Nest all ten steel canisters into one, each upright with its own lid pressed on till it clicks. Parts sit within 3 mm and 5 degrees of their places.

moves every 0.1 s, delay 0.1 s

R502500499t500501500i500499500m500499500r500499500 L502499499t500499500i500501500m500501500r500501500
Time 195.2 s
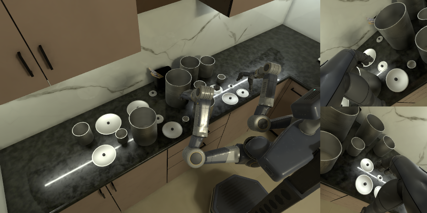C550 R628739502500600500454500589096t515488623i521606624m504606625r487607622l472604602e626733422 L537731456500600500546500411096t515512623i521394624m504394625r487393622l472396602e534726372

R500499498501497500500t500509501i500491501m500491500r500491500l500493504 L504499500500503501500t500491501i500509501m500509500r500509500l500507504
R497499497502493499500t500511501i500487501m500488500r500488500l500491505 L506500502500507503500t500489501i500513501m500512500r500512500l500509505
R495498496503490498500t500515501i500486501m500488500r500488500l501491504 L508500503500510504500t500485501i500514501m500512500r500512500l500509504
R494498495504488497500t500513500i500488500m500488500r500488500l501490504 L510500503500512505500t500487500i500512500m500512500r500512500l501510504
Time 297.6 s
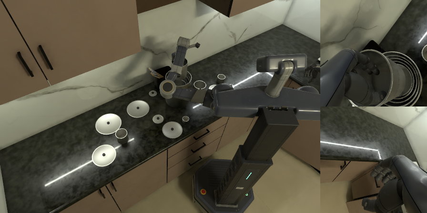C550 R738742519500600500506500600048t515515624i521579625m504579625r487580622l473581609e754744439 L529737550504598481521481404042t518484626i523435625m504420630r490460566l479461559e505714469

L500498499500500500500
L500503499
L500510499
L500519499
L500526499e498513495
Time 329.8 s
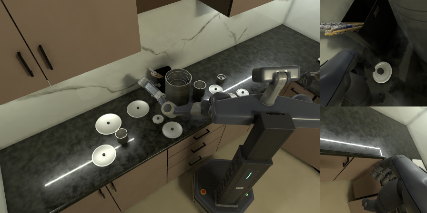C550 R738758519500600500506500600048t515515624i521579625m504579625r487580622l473581609e754759439 L475810558500600500478500402030t515484625i515422626m507457574r490460566l479461560e510761471

L501507505
hold
hold
hold
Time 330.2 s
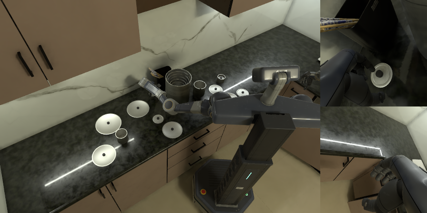C550 R738758519500600500506500600048t515515624i521579625m504579625r487580622l473581609e754759439 L475814562500600500478500403030t515484625i515422626m507457574r490460566l479461560e512761476

L500499499
L501502503t500495500i500505500
L503507510
L504510513t500495500i500505500
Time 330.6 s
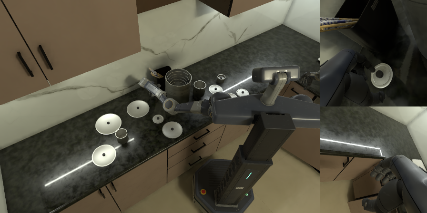C550 R738758519500600500506500600048t515515624i521579625m504579625r487580622l473581609e754759439 L475815563500600500478500403027t515482625i515424626m507457574r490460566l479461560e512761477

L503511513t500495500i500505500
L502510509t500496500i500505500
L501508503t500496500i500505500
L501506500t500495500i500506500
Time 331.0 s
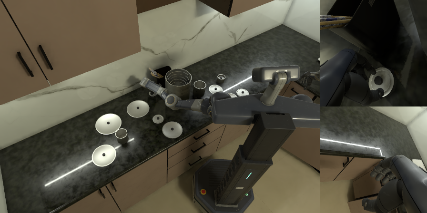C550 R738758519500600500506500600048t515515624i521579625m504579625r487580622l473581609e754759439 L476820568500600500478500403018t515477625i515430626m507457574r490460566l479461560e515760485

Lt500495500i500505500
Lt500495500i500506500
Lt500495500i500506500
Lt500495500i500506500
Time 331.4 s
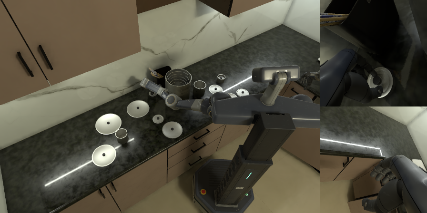C550 R738758519500600500506500600048t515515624i521579625m504579625r487580622l473581609e754759439 L476822568500600500478500402010t515471625i516436626m507457574r490460566l479461560e516760486

Lt500495500i501506500
L500499498t500495498i501506498
Lt501487496i502514495m500500498r500500498l500500498
Lt502479492i504521491m500500497r500500497l501500497
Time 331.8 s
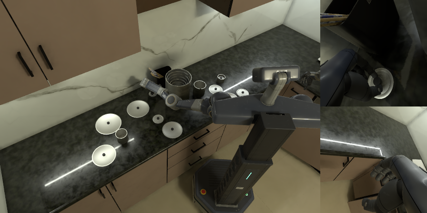C550 R738758519500600500506500600048t515515624i521579625m504579625r487580622l473581609e754759439 L476822568500600500478500402006t515470625i516440626m507457574r490460566l479461560e516760485

Lt503476492i504522491
Li503522491m500500497r500500497l501499497
Lt503477492m500500497r500500497
Li501523490m500500497l500500498
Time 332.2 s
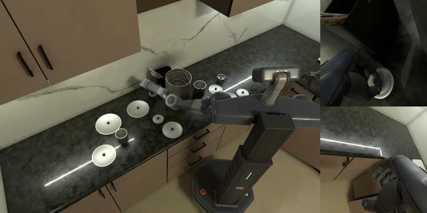C550 R738758519500600500506500600048t515515624i521579625m504579625r487580622l473581609e754759439 L476822568500600500478500402004t514468624i517440626m507456570r490460562l479460556e516760485

Lt505477492i504522491m500500497r500500497l500500498
hold
Lm500500497r500499497l500499498
L501499499
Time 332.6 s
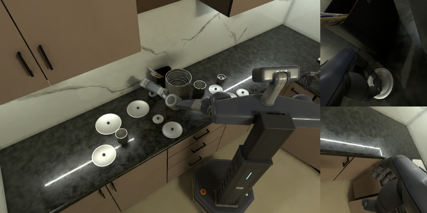C550 R738758519500600500506500600048t515515624i521579625m504579625r487580622l473581609e754759439 L476822568500600500478500402005t515468624i516441625m507456567r490460559l479460554e516760485

L502499499m500500497l500499498
L502499499m500499498r499499498
hold
hold
L498490492m500499499r500498499l500499499
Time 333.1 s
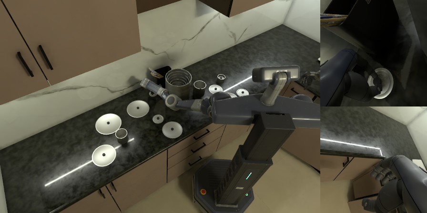C550 R738758519500600500506500600048t515515624i521579625m504579625r487580622l473581609e754759439 L477822568500600500478500402005t515468624i516440626m507456564r490459556l478459552e516761485

L497479483
L495469474e485499465
L495462469e484494463
L496457470
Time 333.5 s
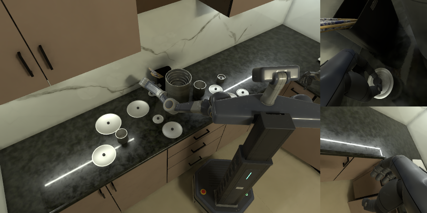C550 R738758519500600500506500600048t515515624i521579625m504579625r487580622l473581609e754759439 L475814562500600500478500402005t515468624i516440626m507455563r490457556l478458551e511761475

L498454474
L501450480
L505448485e492479486
L509448493e493475494
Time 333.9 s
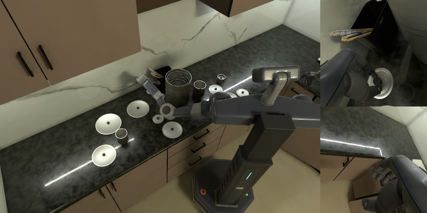C550 R738758519500600500506500600048t515515624i521579625m504579625r487580622l473581609e754759439 L474794551500600500478500402005t515468624i516440626m507455563r490457556l478458551e506756462

L512448500
L517450508
L522454514
L529460518
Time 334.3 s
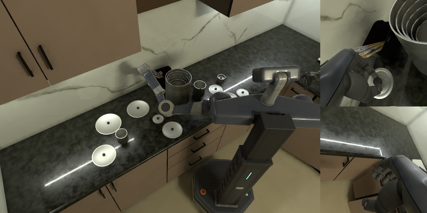C550 R738757519500600500506500600048t515515624i521579625m504579625r487580622l473581609e754759439 L479771550500600500478500402005t515468624i516440626m507455563r490457556l478458551e504746462

L535466520e502482514
L540472521e503484513
L543478522500501500500e504487516
L545483522e505491519
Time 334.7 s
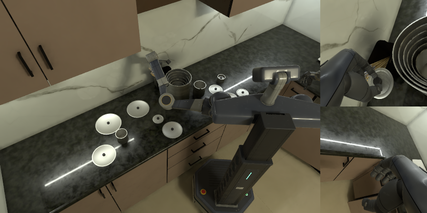C550 R738757519500600500506500600048t515515624i521579625m504579625r487580622l473581609e754759439 L494756560500600500478500403005t515468624i516440626m507455563r490457556l478458551e505738468

L546487523501501500500e506491520
L547489523501502500500
L547492522
L547494522
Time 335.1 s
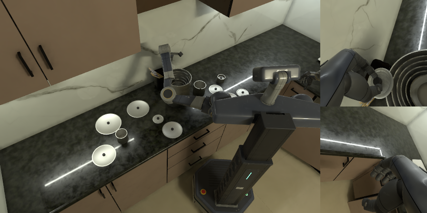C550 R738758519500600500506500600048t515515624i521579625m504579625r487580622l473581609e753759439 L514750570500600500476500403005t515468624i516440626m507455563r490457556l478458551e508734477

L548496522500501500500e513493525
L548497522e515492526
L548498522501501500500e516494525
L548500521e518494527
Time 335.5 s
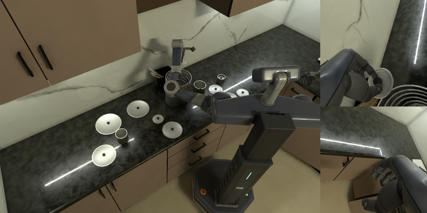C550 R738758519500600500506500600048t515515624i521579625m504579625r487580622l473581609e754760439 L536748581500600500474500403005t515468624i516440626m507455563r490457556l478458551e513731488

L548502520500502499500e520497526
L548506519e521498525
R500500499 L548509518501501500500
L547512517501501500500
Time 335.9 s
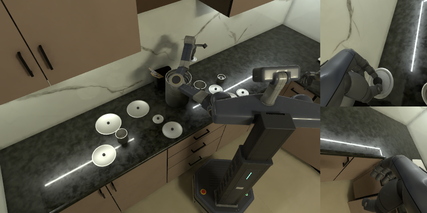C550 R738758519500600500506500600048t515515624i521579625m504579625r487580622l473581609e754759439 L557750590500600500472500404005t515468624i516440626m507455563r490457556l478458551e522729499

L547516516500501500500
L546519514e526504522
L545523512e525506519
L543527511e524510516
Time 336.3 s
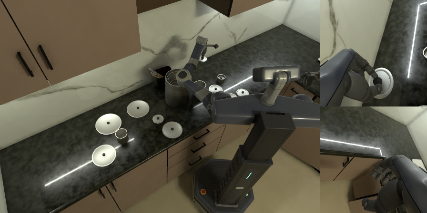C550 R738758519500600500506500600048t515515624i521579625m504579625r487580622l473581609e754759439 L579757598500600500471500404005t515468624i516440626m507455563r490457556l478458551e533730510

L541529509501501500500e525511517
L539532507e524514515
L538535505e524514513
L535538504
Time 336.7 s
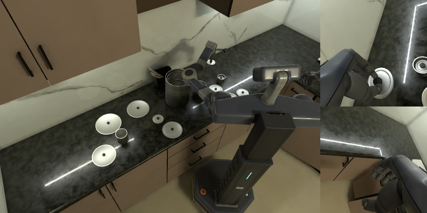C550 R738758519500600500506500600048t515515624i521579625m504579625r487580622l473581609e754759439 L598770603500600500470500405005t515468624i516440626m507454563r490457556l478458551e543735517

L534538503
L532541501
L530541500e523516506
L528539500
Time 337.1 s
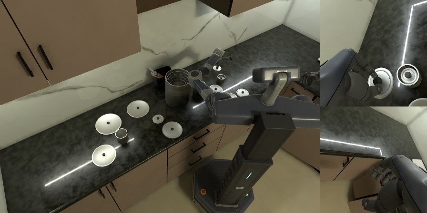C550 R738758519500600500506500600048t515515624i521579625m504579625r487580622l473581609e754760439 L613788605500600500470500405005t515468624i516440626m507454563r490457556l478458551e553743521

L525535499
L518527499
L511516499
L504506499
